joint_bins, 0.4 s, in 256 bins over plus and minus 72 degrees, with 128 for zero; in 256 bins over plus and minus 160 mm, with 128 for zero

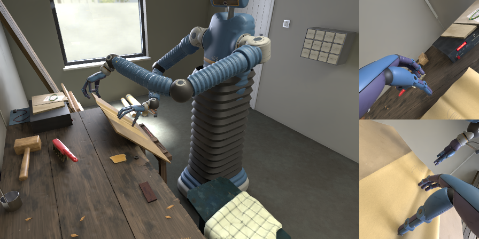R joints 16 56 -59 118 -51 -55 95, 621 -278 780, 75 -6 -66, 66 12 74, 116, tips 15 -27 139, 23 111 142, 6 111 142, -11 112 137. L joints 74 0 -76 79 27 -83 69, 808 -263 1021, 18 -1 -98, -98 9 -18, 44, tips 15 -12 144, 23 -71 142, 6 -72 142, -9 -31 70. Torso joints 445. Camera 1142 1066 1569, -51 -71 -48, -81 58 1

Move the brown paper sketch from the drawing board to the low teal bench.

129 119 132 128 133 118 127 255 128 128 128 128 128 128 128 128 128 128 128 128 128 128 128 128 128 128 128 98 128 128 128 128 128 128 128 128 128 128 128 128 128
